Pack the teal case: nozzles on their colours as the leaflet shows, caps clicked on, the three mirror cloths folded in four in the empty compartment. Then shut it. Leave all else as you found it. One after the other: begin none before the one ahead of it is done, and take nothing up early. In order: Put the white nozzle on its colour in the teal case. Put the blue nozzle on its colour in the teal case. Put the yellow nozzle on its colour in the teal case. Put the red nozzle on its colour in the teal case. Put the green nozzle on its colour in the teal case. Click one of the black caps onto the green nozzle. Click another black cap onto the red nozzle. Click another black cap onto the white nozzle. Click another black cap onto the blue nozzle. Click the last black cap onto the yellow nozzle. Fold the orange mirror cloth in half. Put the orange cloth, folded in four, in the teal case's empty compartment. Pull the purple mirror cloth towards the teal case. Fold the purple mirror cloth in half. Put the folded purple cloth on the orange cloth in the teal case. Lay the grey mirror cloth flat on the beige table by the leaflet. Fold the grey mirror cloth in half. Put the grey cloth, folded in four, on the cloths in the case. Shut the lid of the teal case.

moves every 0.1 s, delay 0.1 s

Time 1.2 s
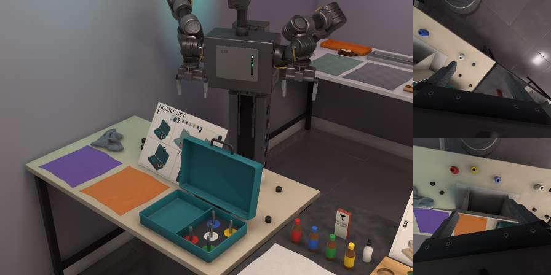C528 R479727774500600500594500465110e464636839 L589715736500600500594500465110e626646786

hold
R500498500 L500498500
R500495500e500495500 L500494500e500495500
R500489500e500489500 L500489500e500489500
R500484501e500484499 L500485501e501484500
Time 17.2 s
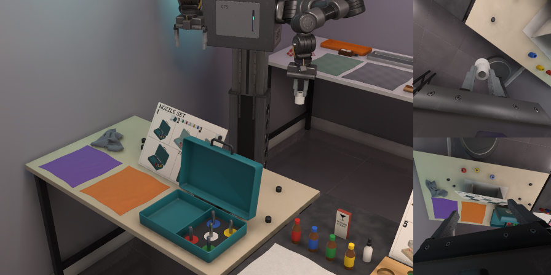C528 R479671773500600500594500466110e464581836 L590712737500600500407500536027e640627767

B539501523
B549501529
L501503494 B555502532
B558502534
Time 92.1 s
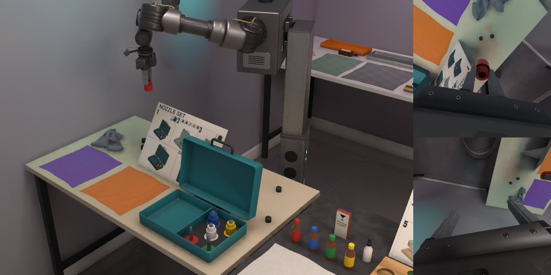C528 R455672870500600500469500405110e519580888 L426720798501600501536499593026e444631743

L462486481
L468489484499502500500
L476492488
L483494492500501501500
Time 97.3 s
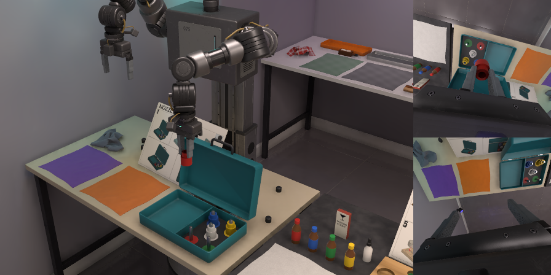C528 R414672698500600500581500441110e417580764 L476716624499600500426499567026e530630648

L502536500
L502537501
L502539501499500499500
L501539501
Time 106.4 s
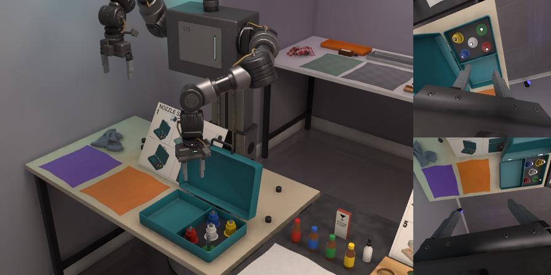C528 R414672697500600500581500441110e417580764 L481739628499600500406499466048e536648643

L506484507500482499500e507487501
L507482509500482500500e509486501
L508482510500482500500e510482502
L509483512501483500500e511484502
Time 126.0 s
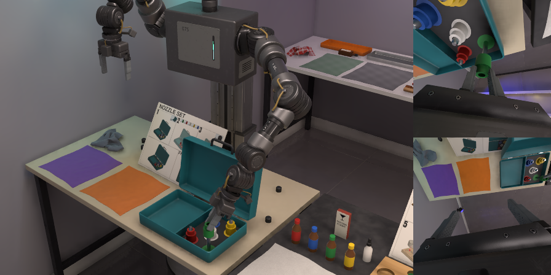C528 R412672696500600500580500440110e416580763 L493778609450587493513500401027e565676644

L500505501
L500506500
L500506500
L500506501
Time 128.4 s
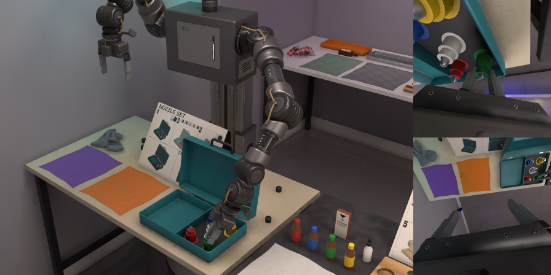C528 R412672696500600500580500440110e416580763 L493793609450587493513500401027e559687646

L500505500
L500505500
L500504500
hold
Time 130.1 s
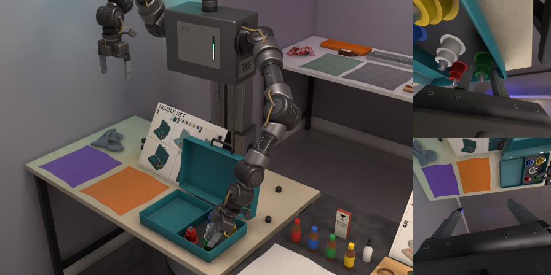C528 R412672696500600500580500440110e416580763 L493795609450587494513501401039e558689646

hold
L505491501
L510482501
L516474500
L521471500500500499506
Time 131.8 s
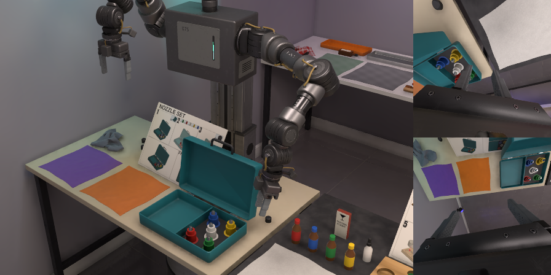C528 R412672696500600500580500440110e416580763 L539762609477597496514499401045e590659650

L534505530501500497500
L530510533501500496500
L520516535
L511522536
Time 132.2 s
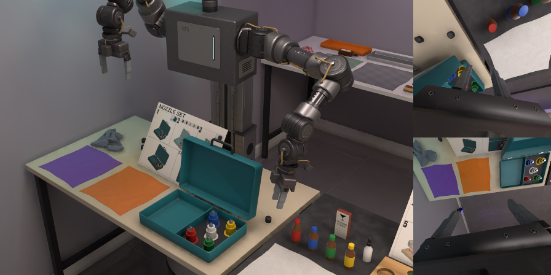C528 R412672696500600500580500440110e416580763 L554764621482598497514499401045e604659658

L503527536
L496529535
L492530534
L491529533
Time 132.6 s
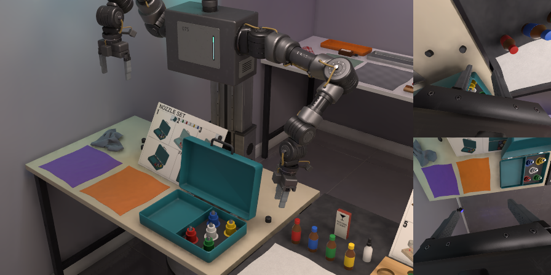C528 R412672697500600500580500440110e416580763 L557775636483598497514499401045e608663661

L492526530e495515498
L493522525e496518500
L495517519
L496512513
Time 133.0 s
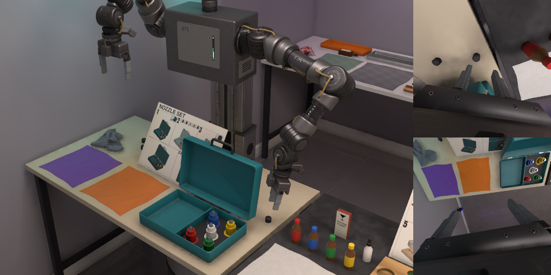C528 R412672696500600500580500440110e416580763 L554786649483598497514499401045e605669660

L497506506
hold
hold
hold
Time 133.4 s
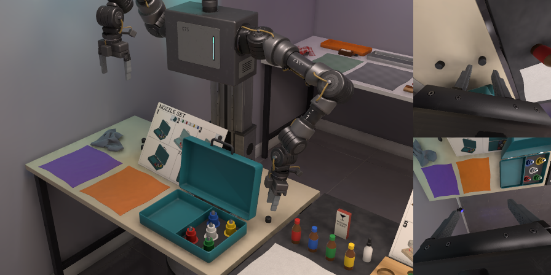C528 R412672696500600500580500440110e416580763 L553789653483598497514499401045e604672660

L500503500500500500494
L500508500
L499514500
L498517500
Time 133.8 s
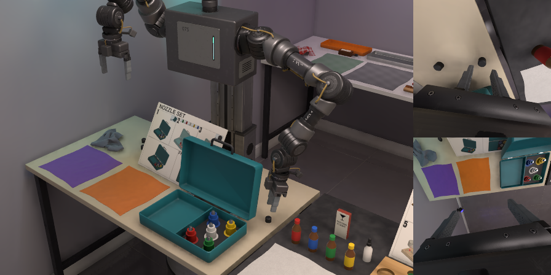C528 R412672697500600500580500440110e416580763 L553792652483598497514499401039e603673659

L498518500
L497518499
L497519499
L498518500
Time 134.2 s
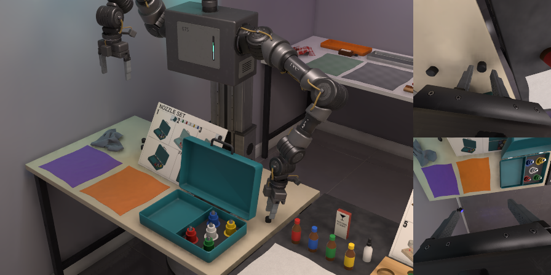C528 R412672696500600500580500440110e416580763 L552800652483598497514500401039e599678658

L498513500
L498508500
hold
hold
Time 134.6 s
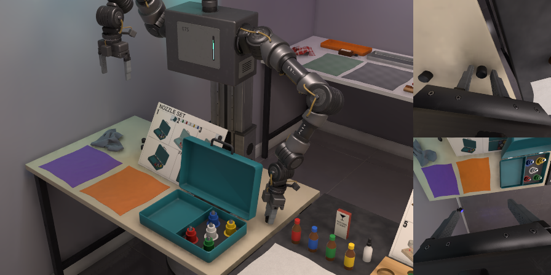C528 R412672696500600500580500440110e416580763 L551805652483598497514500401039e595682657

hold
L500500500500500500462
hold
hold
hold
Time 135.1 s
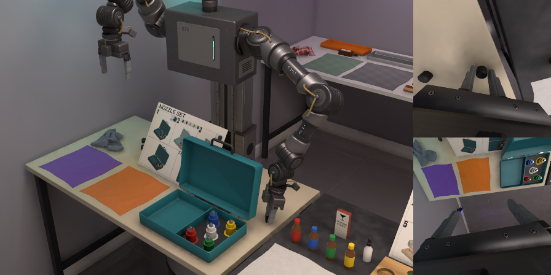C528 R412672696500600500580500440110e416580763 L551805652483598497514500401023e595682657

hold
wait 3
L502491500
L505481499
L507472498
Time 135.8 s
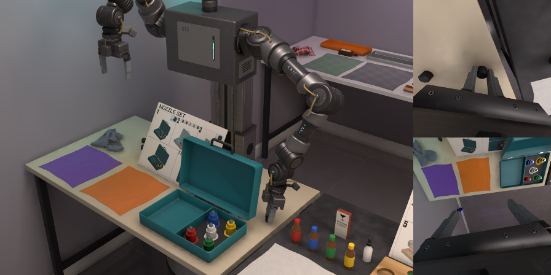C528 R412672696500600500580500440110e416580763 L551804652483598497514500401023e596681657

L509466497
L510463492
L510463485
L509465478
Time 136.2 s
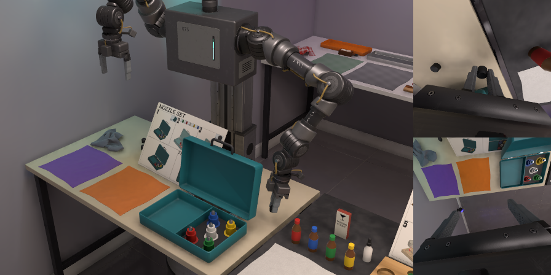C528 R412672697500600500580500440110e416580763 L555788649482598497514499401023e607670662

L508467472
L507469469
L506469468
L501471468e497490496
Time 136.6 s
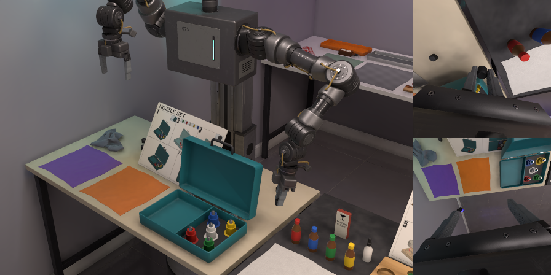C528 R412672696500600500580500440110e416580763 L558775639482598497514500401023e610665664

L496473467e492491492
L488478465e483494484
L481483465
L474488467
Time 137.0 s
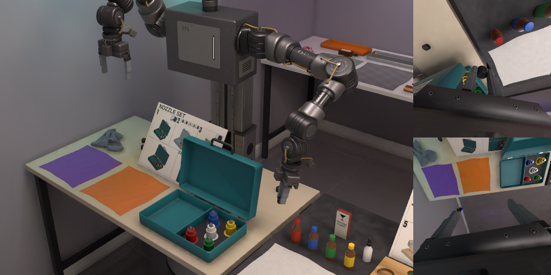C528 R412672697500600500580500440110e416580763 L556764625482598497514500401023e607661661

L469492469
L467496471
L466497472
L464499476
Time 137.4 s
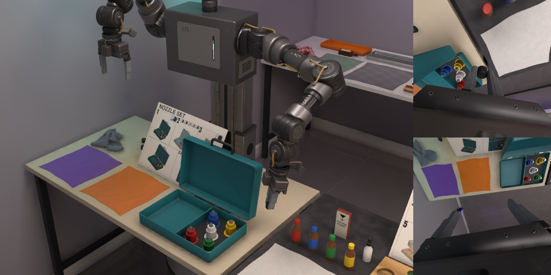C528 R412672696500600500580500440110e416580763 L544760611483598498514500401023e593661652

L461501480
L459503485
L458505491
L458507498e465504490
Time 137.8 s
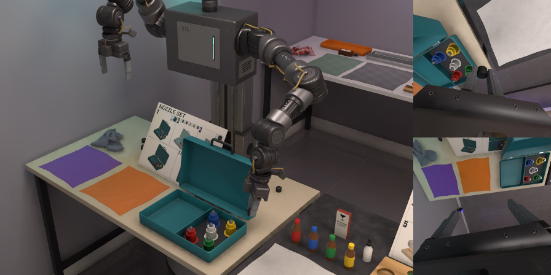C528 R412672696500600500580500440110e416580763 L527761603483598498514500401023e577664645

L458509504
L458510508
L459512511
L460514511
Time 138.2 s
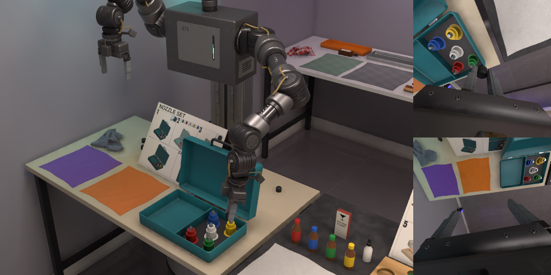C528 R412672696500600500580500440110e416580763 L509764604483598497514500401023e562666642

L463515510
L474521507
L487525503
L496523502
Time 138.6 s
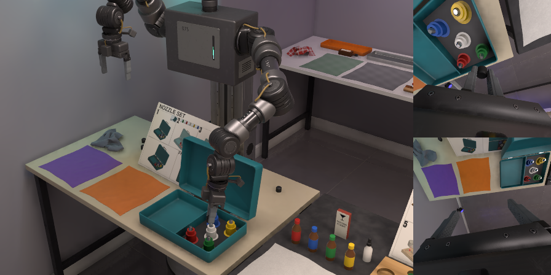C528 R412672696500600500580500440110e416580763 L494772609483599497514500401023e550672641

L500517501
L500508500
hold
hold
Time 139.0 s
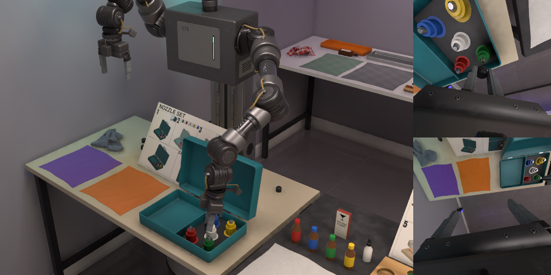C528 R412672696500600500580500440110e416580763 L493779609483598497514500401023e547678643

hold
hold
L501507500
L501514500
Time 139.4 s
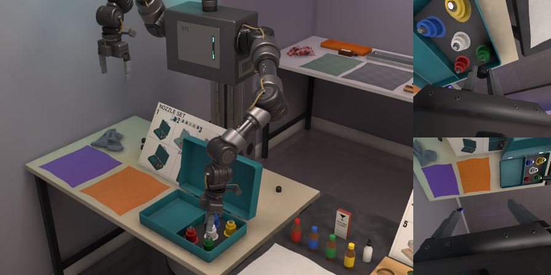C528 R412672697500600500580500440110e416580763 L493779609483598497514500401023e547677643

L501517500
L501515500
L501508500
Le498498499
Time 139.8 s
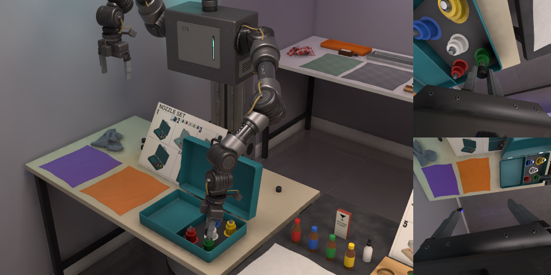C528 R412672696500600500580500440110e416580763 L493785609483598497514500401023e544682644

L500500500
hold
hold
L500500500
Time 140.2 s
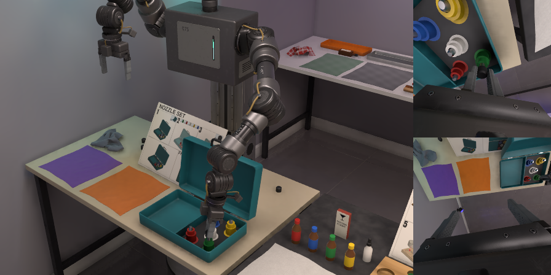C528 R412672697500600500580500440110e416580763 L493786609483598497514500401023e544681644

L500502501
L500503501
L499503500
L500503500
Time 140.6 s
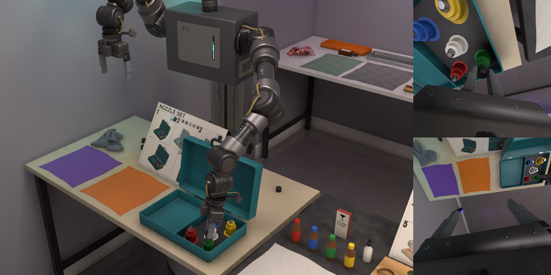C528 R412672696500600500580500440110e416580763 L493787609483598497514500401023e544682644

L500503500
L500503501
L500503501
L500503500
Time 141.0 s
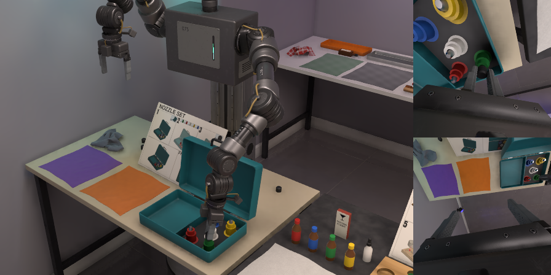C528 R412672696500600500580500440110e416580763 L493789609483598497514500401023e543683644

L499503500
L500503500
L500503500
L500504500
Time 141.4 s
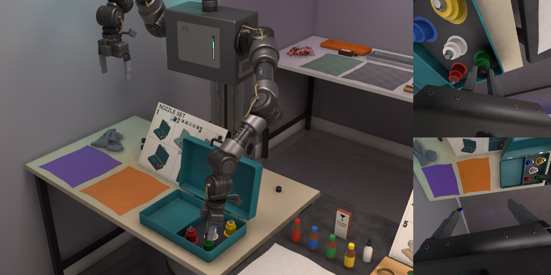C528 R412672697500600500580500440110e416580763 L493789609482598497514500401023e542684644

L500506500
L500507500
L500500499
L500500500
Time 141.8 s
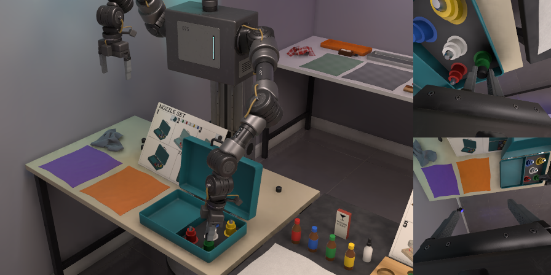C528 R412672697500600500580500440110e416580763 L493790609482598497514500401023e542684645

hold
hold
hold
hold
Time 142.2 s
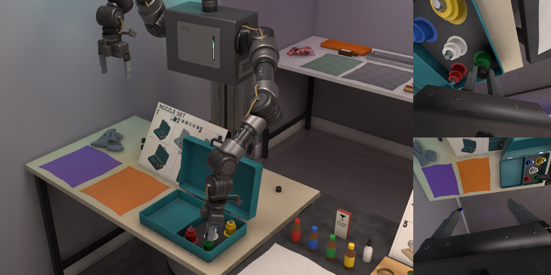C528 R412672697500600500580500440110e416580763 L493790609483598497514500401023e542684645

hold
L499499500
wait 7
L500499500500500500513
hold
hold
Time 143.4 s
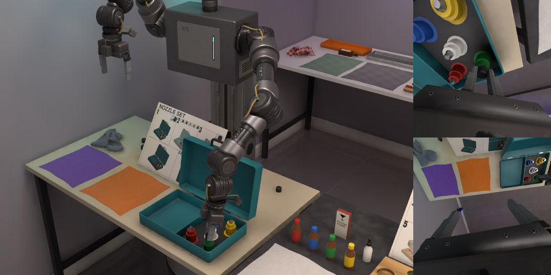C528 R412672696500600500580500440110e416580763 L493790609483598498514500401023e542684645

L500499501
hold
hold
hold
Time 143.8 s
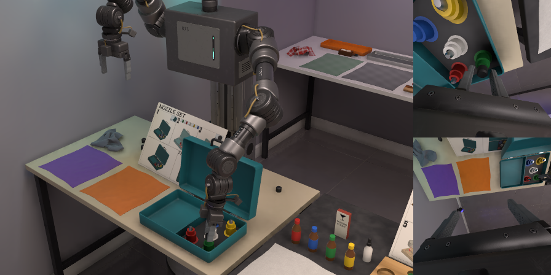C528 R412672696500600500580500440110e416580763 L493789609483598497514500401036e542684644

L501490500
L501479500
L500469500
L501463501500500500508
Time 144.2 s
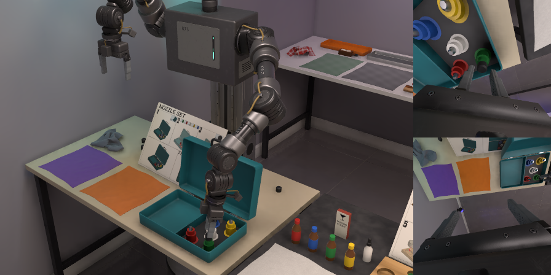C528 R412672696500600500580500440110e416580763 L493784609483598497514500401036e545681643

L501457501
L502454502
L503453503e514468496
L503453504e513469497
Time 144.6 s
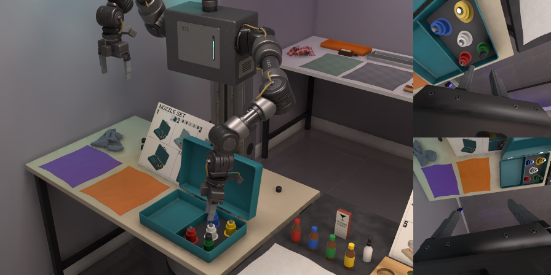C528 R412672696500600500580500440110e416580763 L494765610482598497514499401038e552670641

L503453505
L504454505
L504454506
L505455510
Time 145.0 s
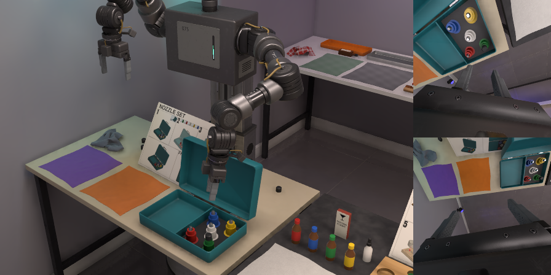C528 R412672696500600500580500440110e416580763 L496745611482598497514499401044e558658640

L507458518500502499500
L509464526500505497500e512474504
L511471533501508496500e509467505
L514478539501511495500e509470506
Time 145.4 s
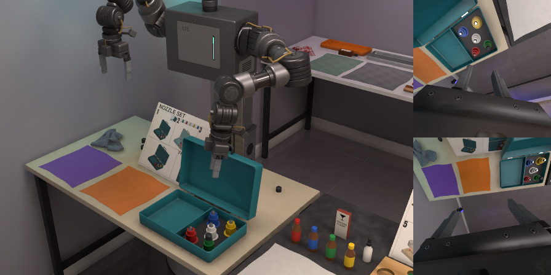C528 R412672696500600500580500440110e416580763 L499728620485599497509498400044e565648642

L515486544501512494500e509475506
L515490545501512494500e506478506
L515492545501511494500e505485504
L514492544501511495500e504486504
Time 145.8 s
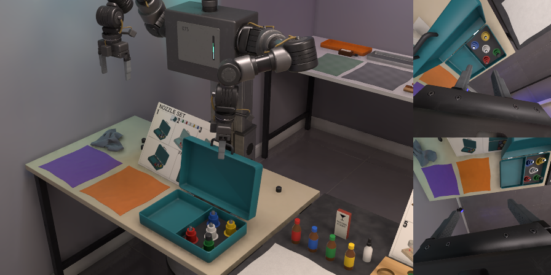C528 R412672697500600500580500440110e416580763 L506721638492600499492498400044e569636644

L513493540501510495500e498480505
L511494534501508496500
L508495526501506497500
L505497518501504498500
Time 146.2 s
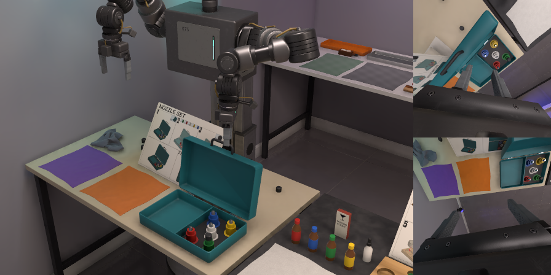C528 R412672697500600500580500440110e416580763 L512718655498600499478499402044e570629646

L503499510500503498500
L501500503500501499500
hold
hold
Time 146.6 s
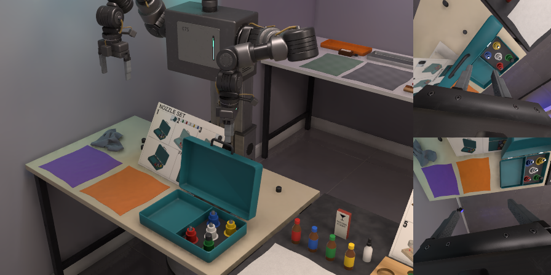C528 R412672696500600500580500440110e416580763 L513718657500600499476499403044e569628646

B499500500
B491500501
B477500503
B463500505
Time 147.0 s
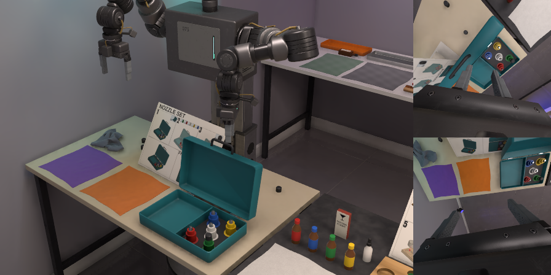C528 R413673697500600501580500440110e417580764 L514718658500600500476500403044e570629648

B452500506
B447500507
B448500508
B456500507
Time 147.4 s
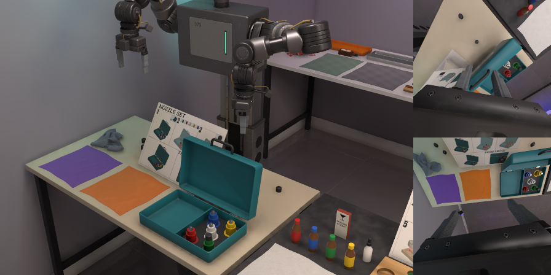C528 R428672714500600500581500442110e429580778 L530718677500600499478499402044e584629664

B468500504
B485500502
hold
hold
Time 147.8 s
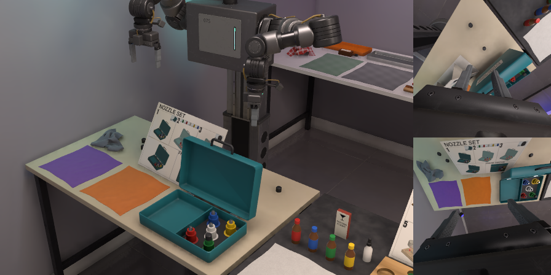C528 R436672722500600500582500443110e437580788 L538718686500600499479499402044e594629677

hold
hold
hold
hold
